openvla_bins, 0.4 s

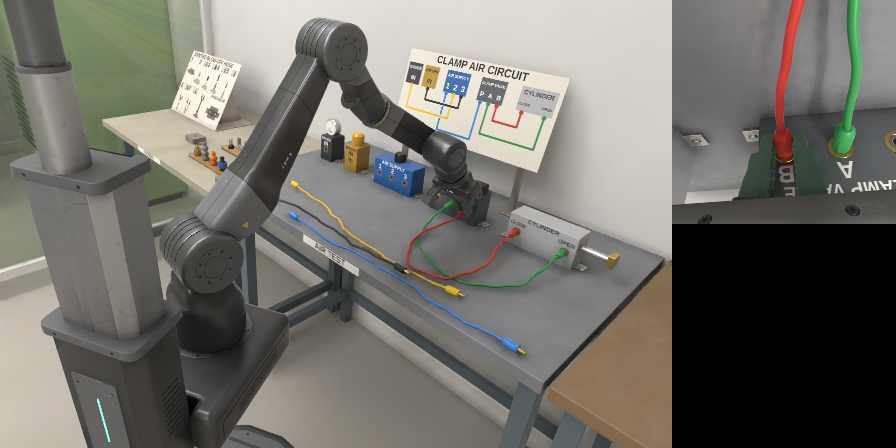R 334 -38 1248, 39 56 73, -67 -38 64, 14. Base. Camera 603, 4 -88 -48

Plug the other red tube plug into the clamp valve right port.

128 128 128 128 129 128 65 128 128 128
